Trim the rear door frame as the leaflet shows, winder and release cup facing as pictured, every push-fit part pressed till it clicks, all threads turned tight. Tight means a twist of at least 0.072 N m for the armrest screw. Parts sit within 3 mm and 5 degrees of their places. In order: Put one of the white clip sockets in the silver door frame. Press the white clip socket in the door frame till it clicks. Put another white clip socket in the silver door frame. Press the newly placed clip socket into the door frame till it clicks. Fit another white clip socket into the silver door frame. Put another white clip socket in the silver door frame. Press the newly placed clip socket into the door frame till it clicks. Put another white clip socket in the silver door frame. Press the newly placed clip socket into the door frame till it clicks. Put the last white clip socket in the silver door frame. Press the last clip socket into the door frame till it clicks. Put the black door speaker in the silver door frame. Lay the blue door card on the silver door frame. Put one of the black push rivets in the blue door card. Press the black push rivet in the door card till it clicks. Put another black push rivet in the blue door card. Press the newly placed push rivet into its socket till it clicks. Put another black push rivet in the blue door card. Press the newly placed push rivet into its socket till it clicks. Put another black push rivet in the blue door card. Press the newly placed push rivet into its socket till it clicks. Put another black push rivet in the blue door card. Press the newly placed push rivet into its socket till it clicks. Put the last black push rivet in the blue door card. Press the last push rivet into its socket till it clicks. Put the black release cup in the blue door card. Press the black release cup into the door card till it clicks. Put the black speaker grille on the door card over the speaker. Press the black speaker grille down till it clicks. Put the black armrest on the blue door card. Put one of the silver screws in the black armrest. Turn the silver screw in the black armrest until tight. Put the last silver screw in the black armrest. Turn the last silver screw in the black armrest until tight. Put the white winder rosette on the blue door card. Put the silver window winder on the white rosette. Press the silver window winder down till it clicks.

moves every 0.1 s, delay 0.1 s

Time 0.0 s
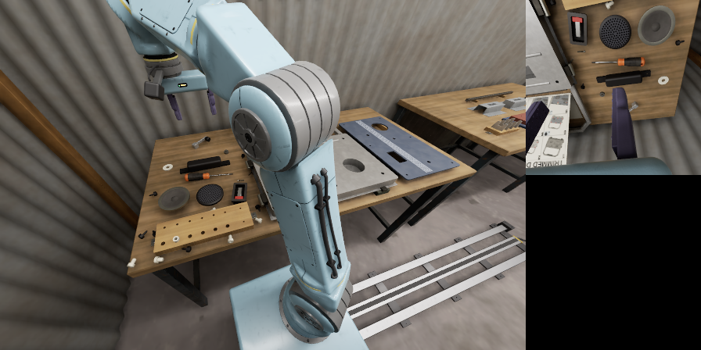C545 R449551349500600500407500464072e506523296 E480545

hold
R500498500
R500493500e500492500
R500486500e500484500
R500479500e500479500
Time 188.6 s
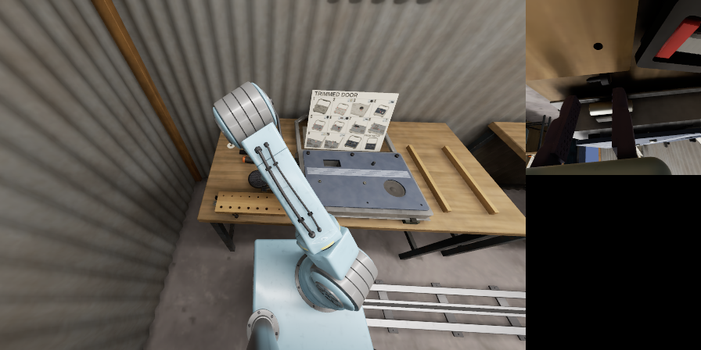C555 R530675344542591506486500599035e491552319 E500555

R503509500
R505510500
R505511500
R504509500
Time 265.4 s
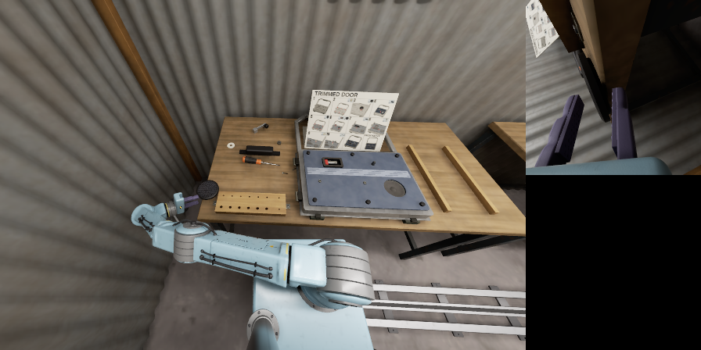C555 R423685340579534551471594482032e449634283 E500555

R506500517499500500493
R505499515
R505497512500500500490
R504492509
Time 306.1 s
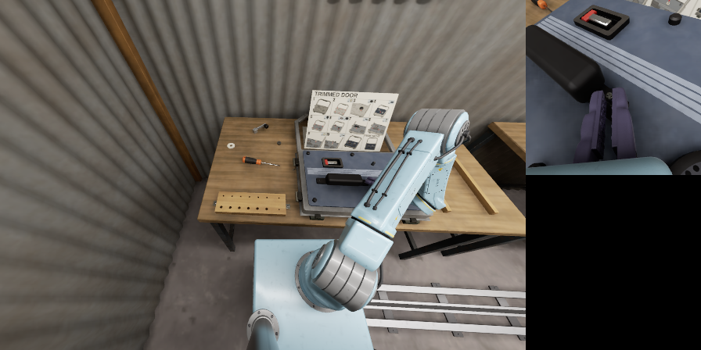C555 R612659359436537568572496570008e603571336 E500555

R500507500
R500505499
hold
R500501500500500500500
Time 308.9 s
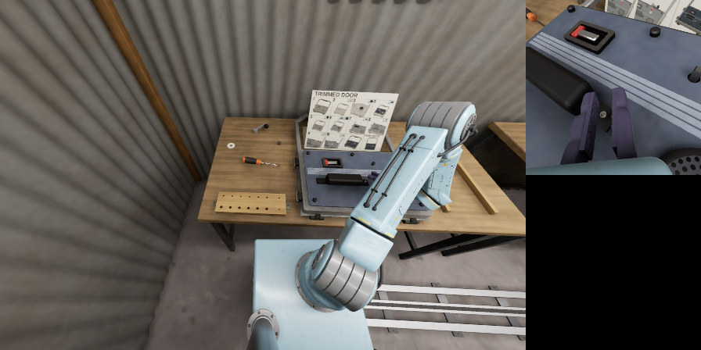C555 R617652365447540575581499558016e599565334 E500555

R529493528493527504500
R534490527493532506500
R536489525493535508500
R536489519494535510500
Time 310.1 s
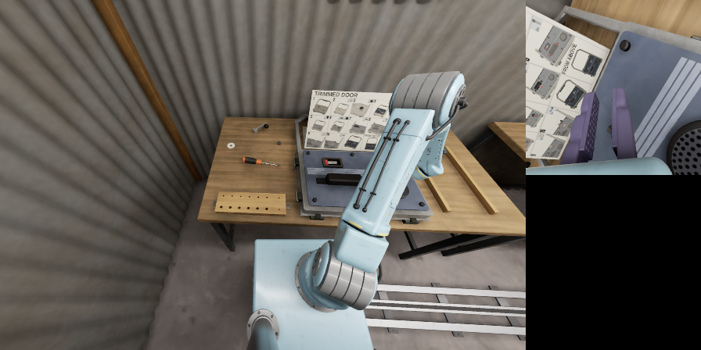C555 R651643378540563567545550426016e579549333 E500555

R496507483498535521500
R489509483498534522500
R483510482498534523500
R480510482498532521500
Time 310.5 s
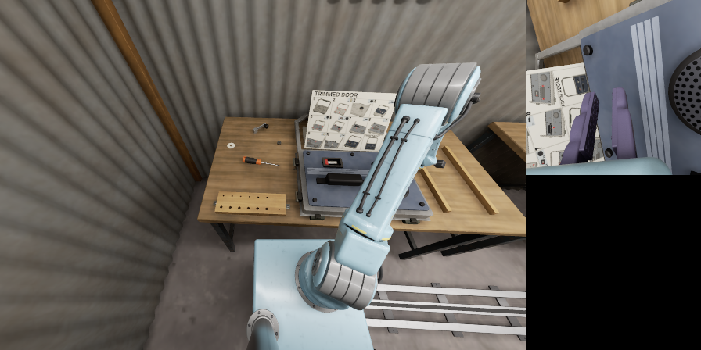C555 R648647372545577545493553416016e578544329 E500555

R477510484497529519500
R470509485496528520500
R463508484496530523500
R458507486495530523500
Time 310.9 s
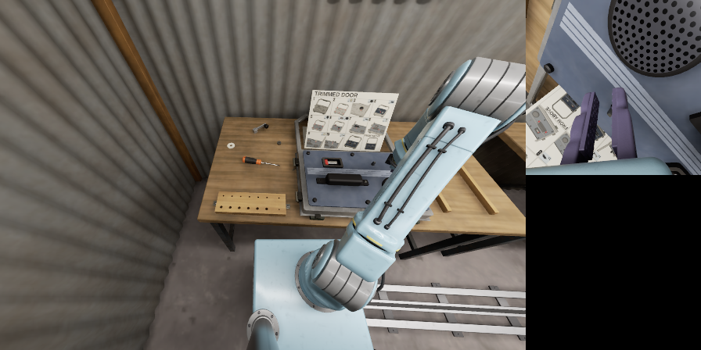C555 R634651364531593519437536431016e588538316 E500555

R456505488494529523500
R459503491494525520500
R465501493495519516500
R474500496496513512500
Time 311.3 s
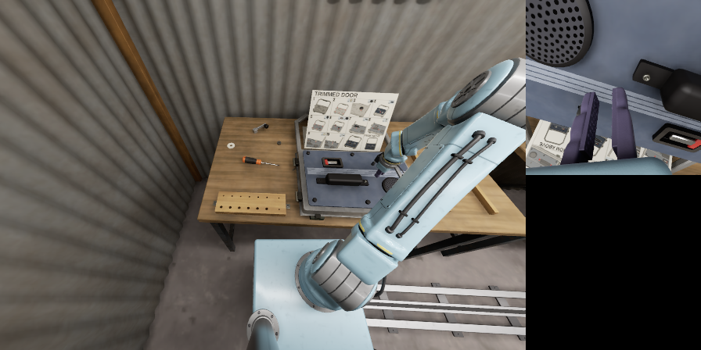C555 R617652359508600503409508459016e591538312 E500555

R483499498497509508500
R491500499498505505500
hold
hold
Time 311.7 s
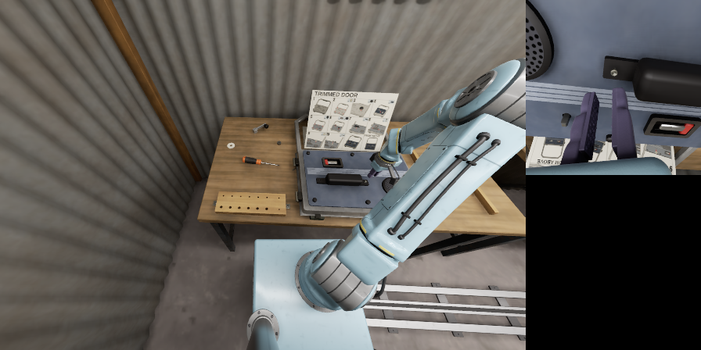C555 R612652358500600500406499467016e592538312 E500555

hold
hold
R499497499
R497495498501497499500
R497496498501483499500
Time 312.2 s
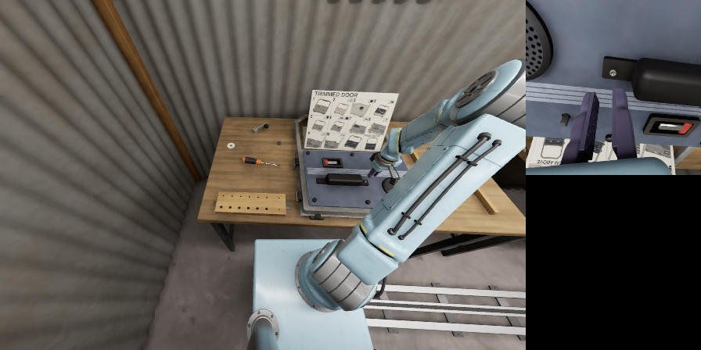C555 R611651357500600500406500465016e591537311 E500555

R498499498500467500500
R500502498500456500500
R502503498500450500500
R502504498500449500500
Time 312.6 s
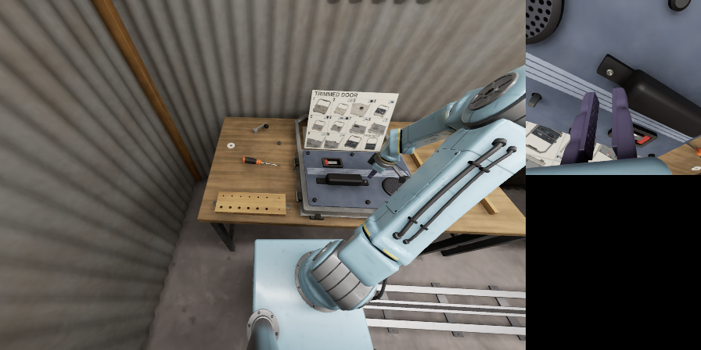C555 R611651357500600500444500417016e597538307 E500555

R503504499500449500500
R503504499500448500500
R503504500501448500500
R503503501501449500500
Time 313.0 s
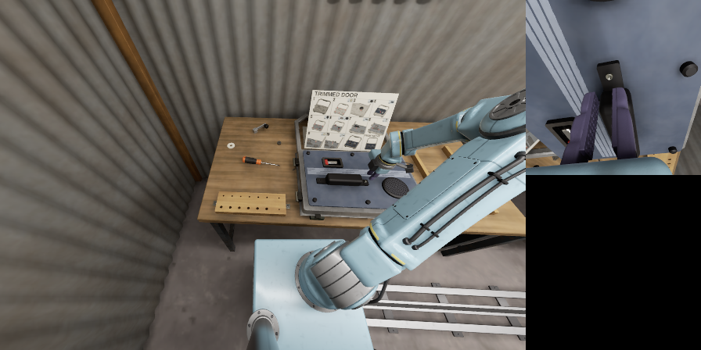C555 R613653356500600500519500402016e604541303 E500555

R502503501500449500500
R502504502500450500500
R502504502500453500500
R502502502500465499500
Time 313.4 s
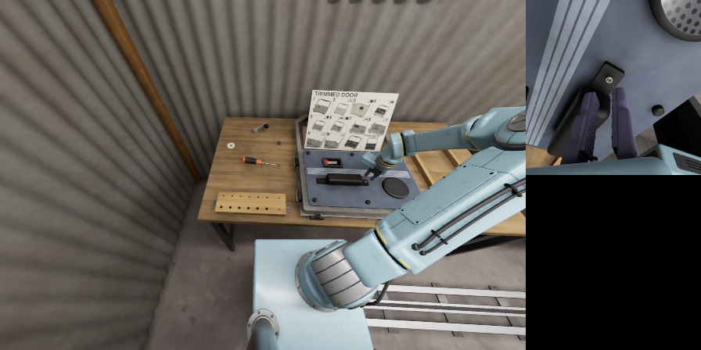C555 R613655357500600500576500435016e610544301 E500555

R501501501500479500500
R500501501500489500500
hold
hold
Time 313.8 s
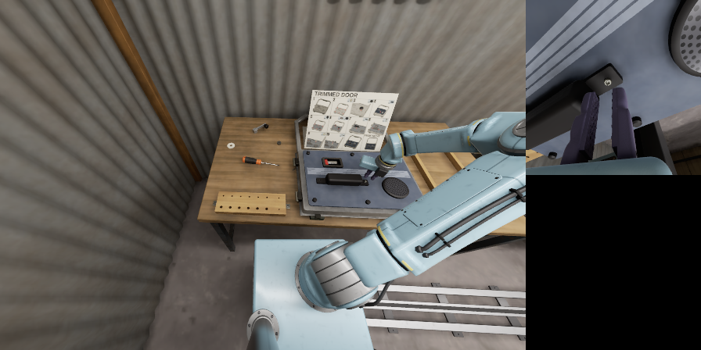C555 R614655357500600500591500460016e613546300 E500555

hold
R500504499
R500508499
R500510500
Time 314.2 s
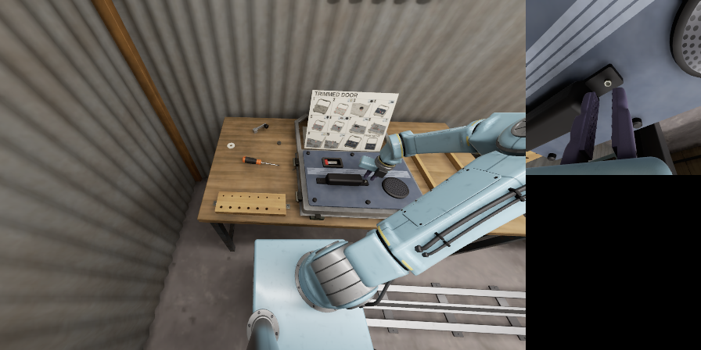C555 R614657357500600500591500459016e613547300 E500555

R500510500
R500508500
R500506500
R500506500
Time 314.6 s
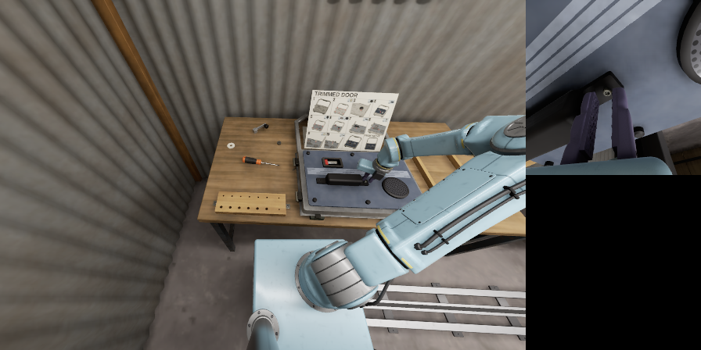C555 R614660357500600500591500459016e614549302 E500555

R500507499
R500506500
R500504500
hold
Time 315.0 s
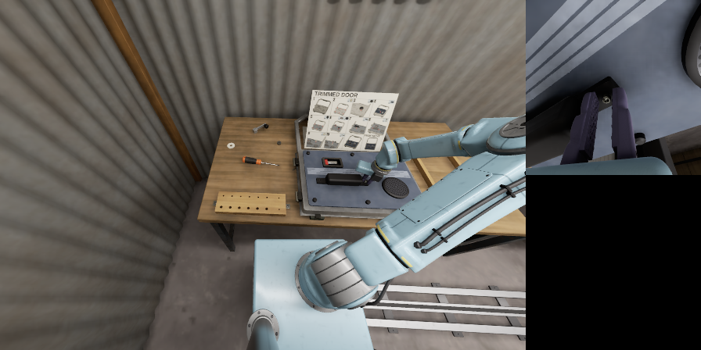C555 R614663357500600500591500459016e615551303 E500555

R500501500
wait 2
R499500501500500500492
R498500501500500500492
R498500501500500500488
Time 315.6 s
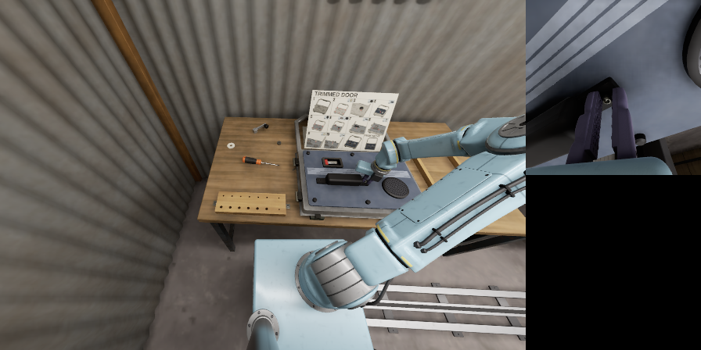C555 R613663357500600500591500459009e615551304 E500555

R500500500500504500500
R500500499500523501500
R500500499500543501500
R499500499500552500500
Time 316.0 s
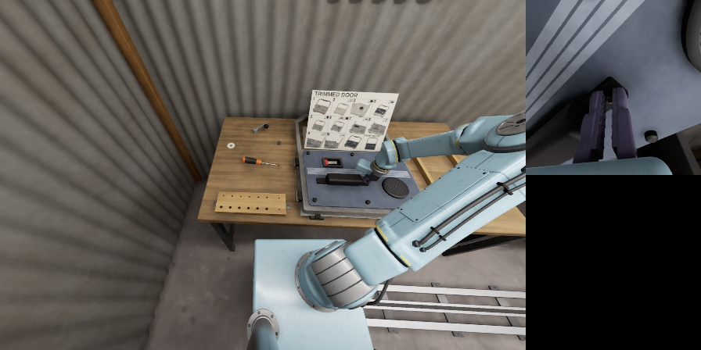C555 R613663357500600500579500439008e614550304 E500555

R498500499500556500500
R498500500500558500500
R498500500500559500500
R498500501500558500500
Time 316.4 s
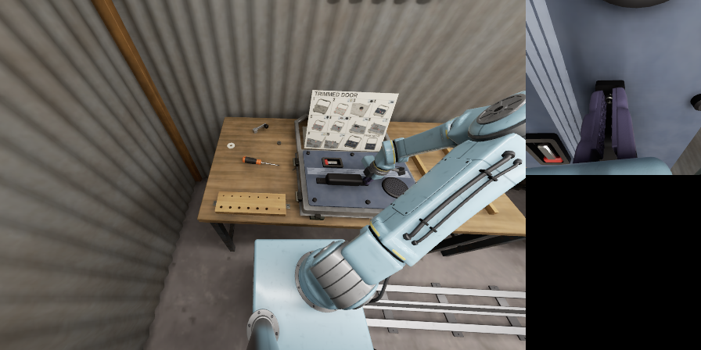C555 R612663357500600500507500400008e607546309 E500555

R498500502500559500500
R498500502500558500500
R499500503500560500500
R499500503500559500500
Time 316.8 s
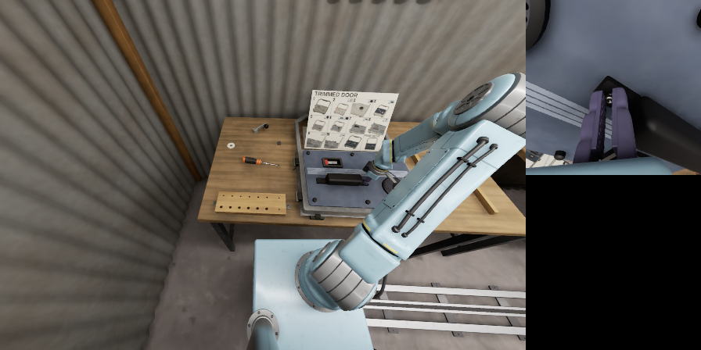C555 R612663357500600500419500442008e596543316 E500555

R500500504500558500500
R501500504500559500500
R501500504500559500500
R502500504500558500500
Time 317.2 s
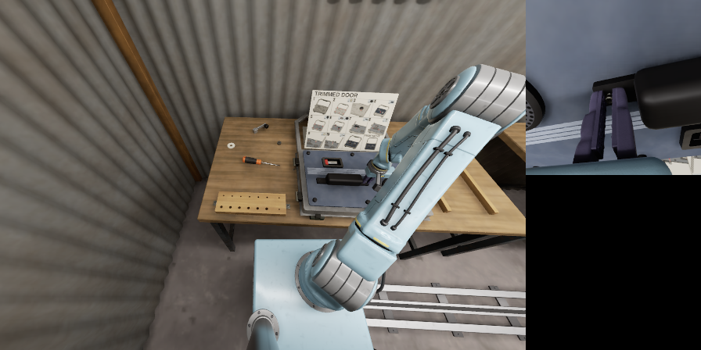C555 R611663358500600500401500516008e590543320 E500555

R503500503500559500500
R503500503500559500500
R504500502500560500500
R504500501500559500500
